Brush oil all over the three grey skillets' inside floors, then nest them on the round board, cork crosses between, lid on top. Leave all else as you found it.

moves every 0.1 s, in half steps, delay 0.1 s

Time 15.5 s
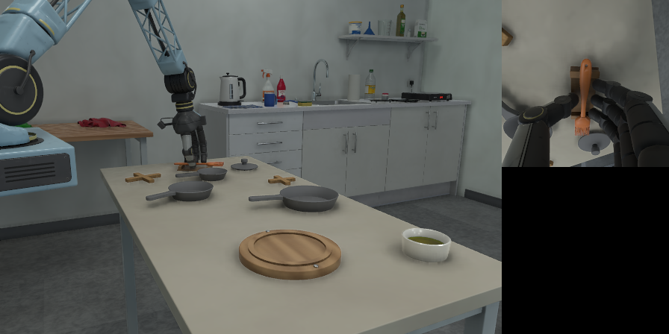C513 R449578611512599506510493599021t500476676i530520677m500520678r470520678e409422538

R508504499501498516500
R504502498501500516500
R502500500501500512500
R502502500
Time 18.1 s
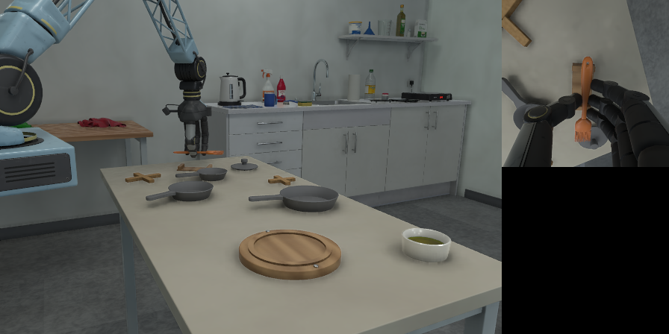C513 R450569610501600506510494599007t500483675i530516677m500514678r470513678e417419531

R513498485502504502500
R526496468504508504500
R546492441507512509500
R559490424509514511500
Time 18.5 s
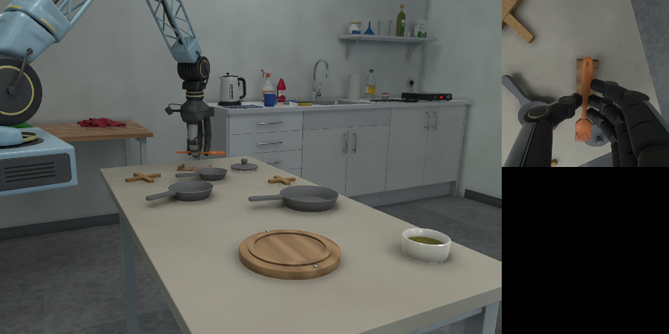C513 R455568604499600509515491599007t500483675i530516677m500514678r470513678e421417525

R568490414511516511500e543478433
R568490414511518511500
R564490416511518511500
R566492416509518511500
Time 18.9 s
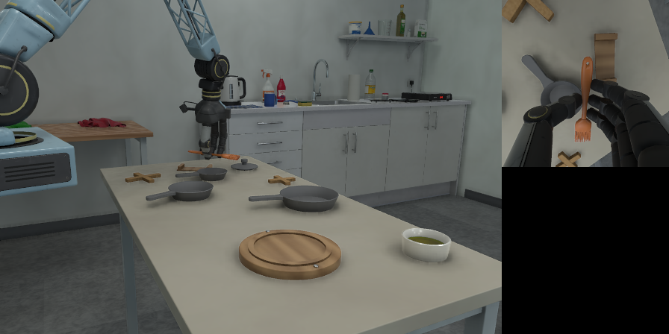C513 R468566587493598518527485595007t500483675i530516677m500514678r470513678e430413511

R566492414509516511500
R566490418511516511500
R568490414511518511500
R568490410511518511500
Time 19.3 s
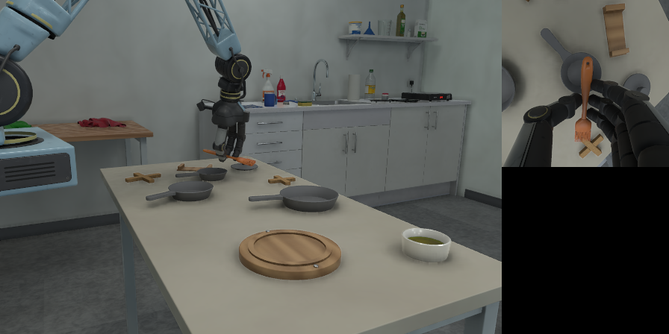C513 R482564570488596526540480590007t500483675i530516677m500514678r470513678e439411494

R568490412511518511500
R570490411511518511500
R573492407511518513500
R571492407511518513500
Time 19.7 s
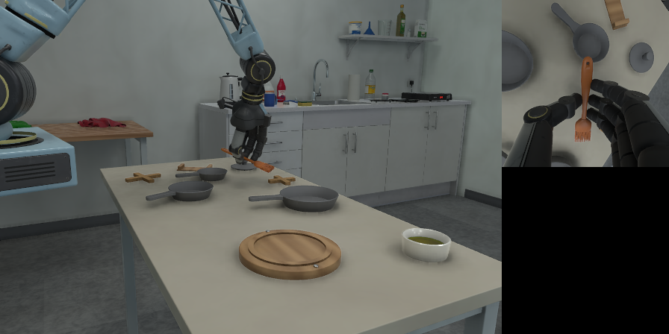C513 R496562552485592536553477582007t500483675i530516677m500514678r470513678e447412478

R573492407511520511500e529512432
R570490409511520511500e527514434
R570490409513518511500e527518434
R571492407513518511500e529522434
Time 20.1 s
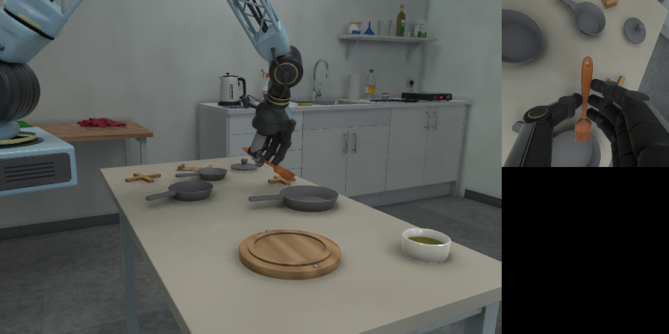C513 R511560533483587545565475572007t500483675i530516677m500514678r470513678e453415463

R571492407511520511500
R570490409511520513500
R570490409511518513500
R570492409511518511500
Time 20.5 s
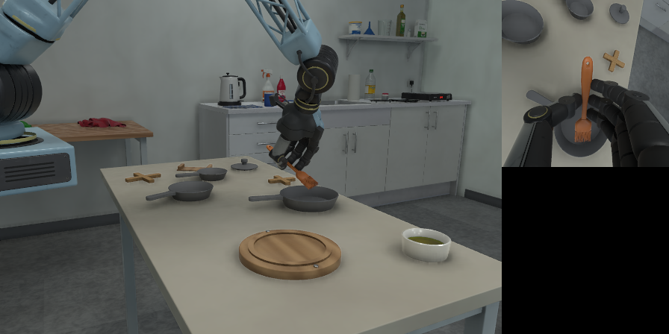C513 R526558514483582555577476560007t500483675i530516677m500514678r470513678e459421451

R568492408511520511500
R570492409513520511500
R571492407513520511500
R570492409511518511500
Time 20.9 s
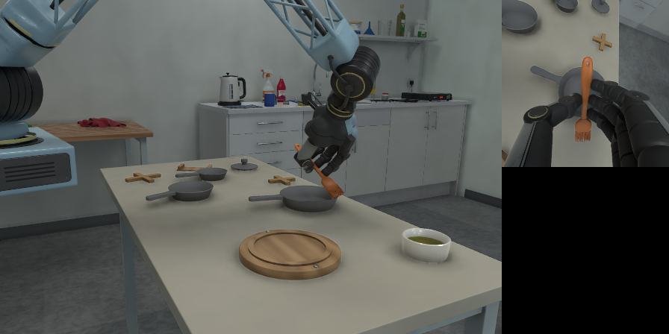C513 R540556495485575564586478546007t500483675i530516677m500514678r470513678e464428439

R568490408511518511500t500518492r500489495
R568492410511520511500
R568492408513520511500
R568490408513520511500
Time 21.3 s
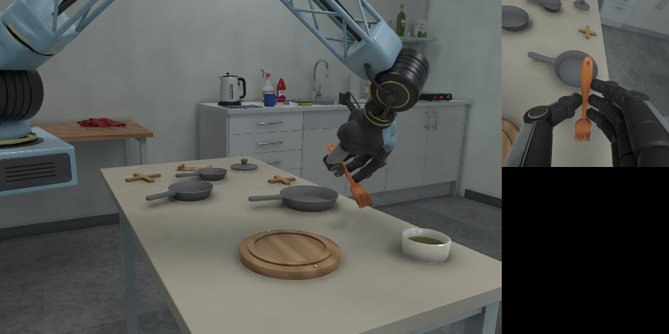C513 R553554479488570571592482534007t500483675i530516677m500514678r470512677e468435431

R570492409511520511500
R570492411511520509500
R568492412513520509500
R566492414513518511500
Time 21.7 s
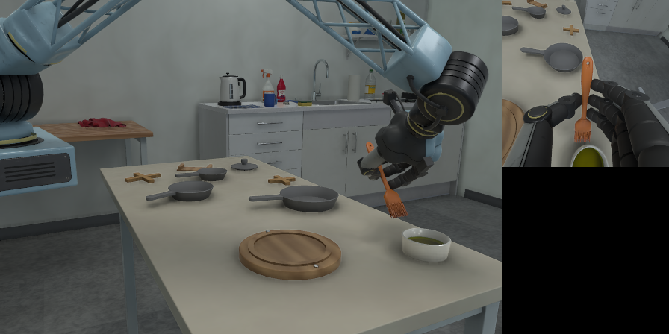C513 R569551458493561579598487518007t500483675i530516677m500514678r470512677e475452418

R559494422511516509500
R548494439508514507500
R533496458506510504500
R518496477504506502500
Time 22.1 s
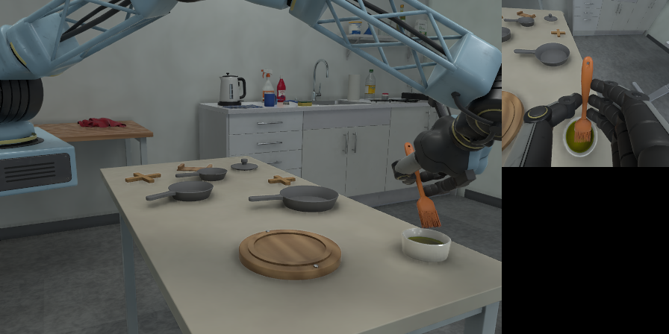C513 R579550445497557582599492509007t500483675i530516677m500514678r470512677e478462413

R509500491
R502498498500502500500
hold
hold
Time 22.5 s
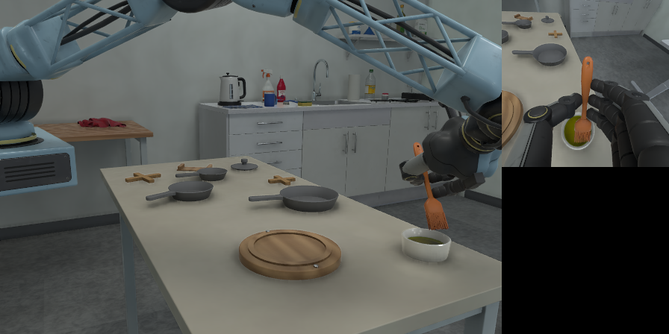C513 R581550443498556583600493507007t500483675i530516677m500514678r470512677e479466411

hold
R496514502
R494528504
R492544505
R491548507
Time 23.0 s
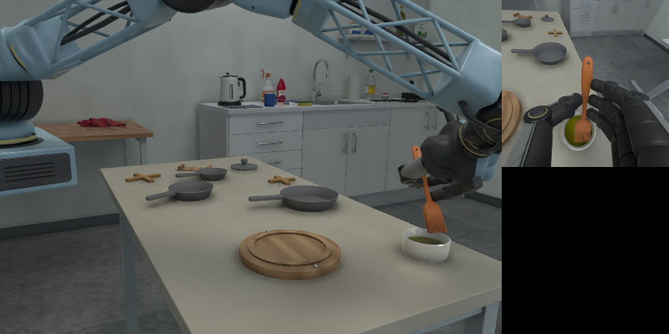C513 R580553443498556583600493507007t500483675i530516677m500514678r470512677e479467411

R491544511
R493532514
R495520512
R498510506
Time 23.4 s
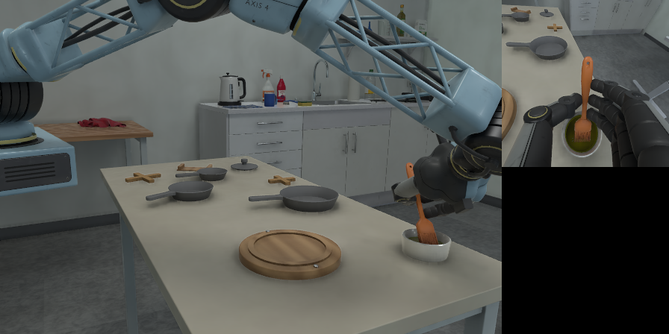C513 R579561445498556583600493507007t500483675i530516677m500514678r470512677e480469410

hold
hold
hold
hold
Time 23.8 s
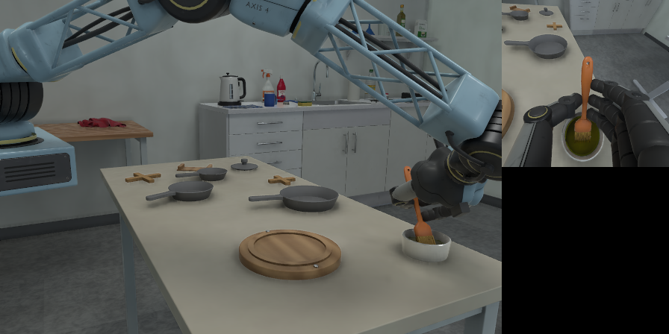C513 R579563446499556583600493507007t500483675i530516677m500514678r470512677e480469411

hold
hold
hold
R500490506
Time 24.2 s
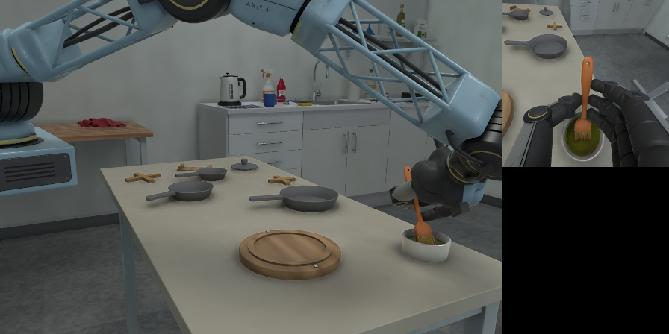C513 R579563446499556583600493507007t500483675i530516677m500514678r470512677e480469411

R497478512
R497458510
R495446508502500500500e487464511
R484448525502504500500
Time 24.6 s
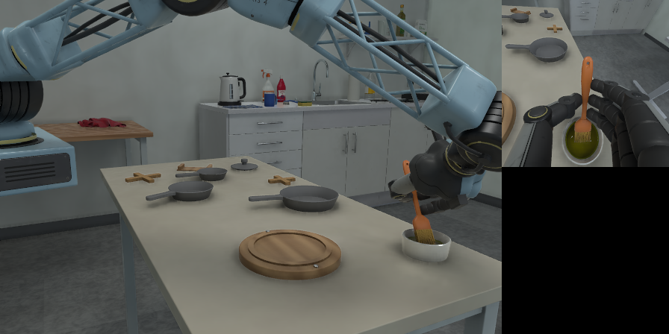C513 R578559447499556583600493507007t500483675i530516677m500514678r470512677e479466411

R468464552504506500500i500488496m500487495
R453478577504508500500
R444494588504510500500
R441500598506512500500
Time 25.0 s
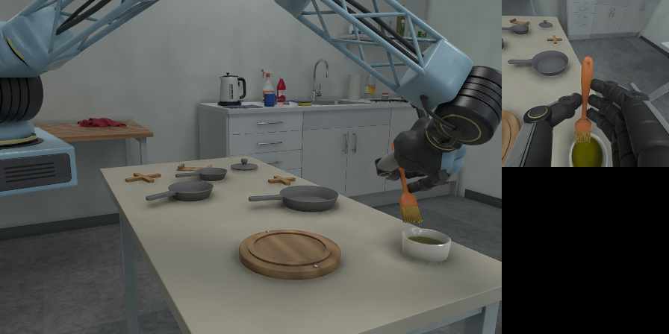C513 R571550459503554584600493501007t500483675i530516678m500514678r470512677e472449415

R439502598506512500500
R441502598506510500500
R441502598504510500500
R441502600504510500500
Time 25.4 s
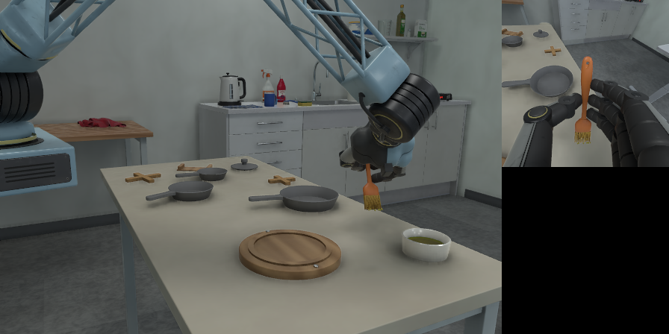C513 R559551480510550586599493493007t500483675i530516678m500514678r470512677e466438419

R439502598506512500500e477462520
R441502596506512500500
R444502592504510500500r500490496
R453500577504508500500
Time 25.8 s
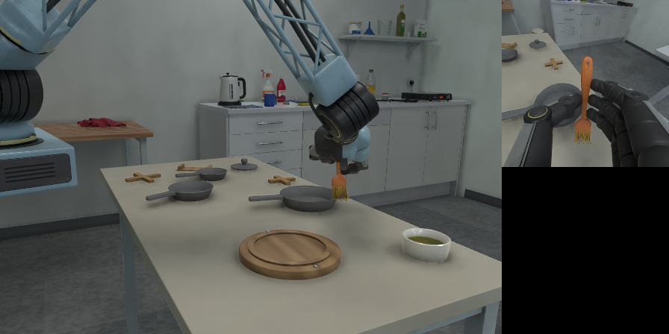C513 R547551500517547587598493484007t500483675i530516678m500514678r470512677e461431422

R464502560504506500500
R480502535
R491500517
R496498506
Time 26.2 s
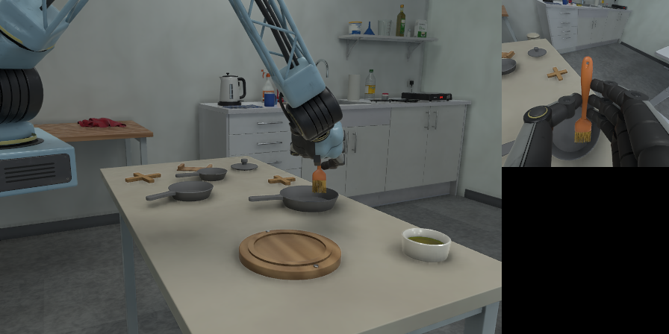C513 R541552511520545587598494480007t500483675i530516678m500514678r470512677e461430423

hold
hold
R502500500500502500500
hold
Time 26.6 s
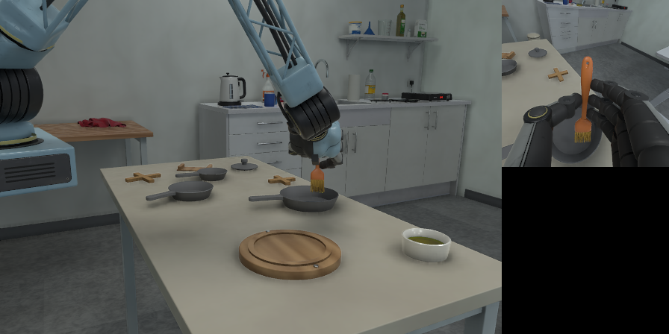C513 R540552512520545587598494480007t500483675i530516678m500514678r470512677e460430423

R500500500
R498502500
R496520502500500496500
R492538503501500492500
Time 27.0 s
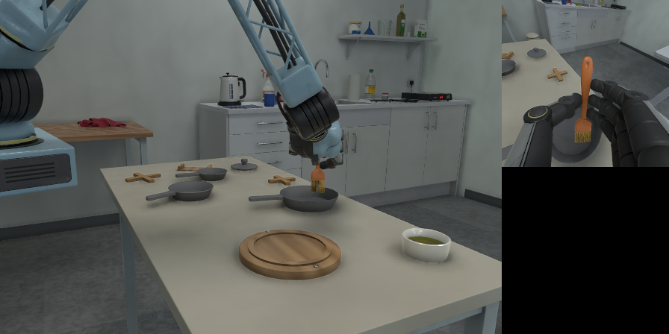C513 R540552512521545587598493480007t500483675i530516678m500514678r470512677e461431423

R492546503499500490500
R494540506499498492500
R501528520
R512520535
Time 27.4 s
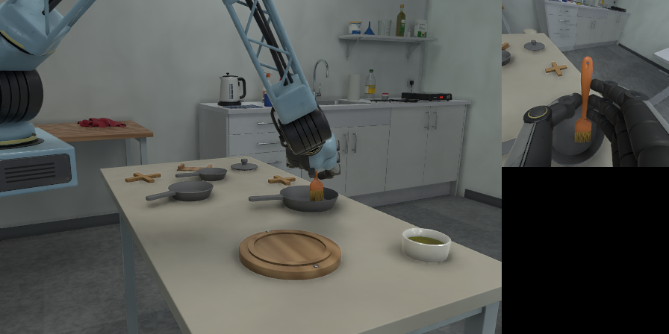C513 R539561513523544587597488480007t500483675i530516678m500514678r470512677e465437420

R518512555
R517508567500502500500
R505502569
R488498563
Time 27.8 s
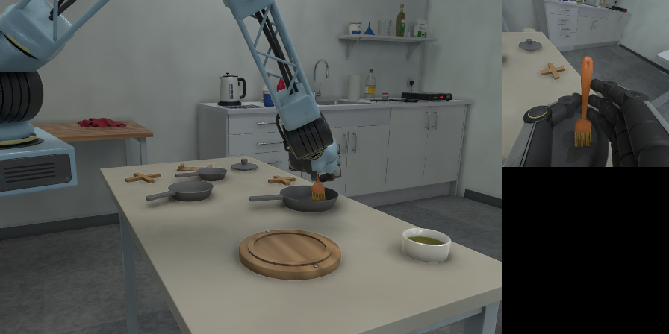C513 R542563525523544587597488480007t500483675i530516678m500514678r470512677e470441425

R469498548
R454500533
R445500506
R443502484
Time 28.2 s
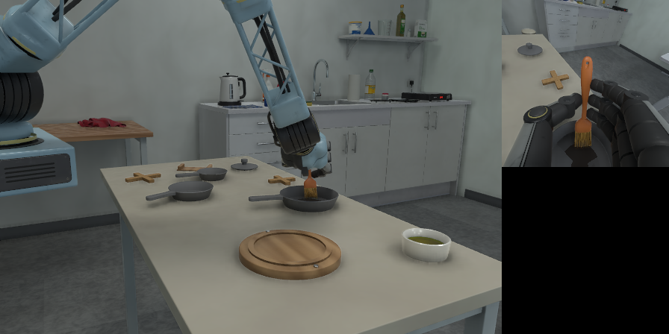C513 R535563533524544586597487480007t500483675i530516678m500514678r470513677e469439425

R453506461500496500500
R468508442500492500500
R489506431500484500500
R507502430502478500500
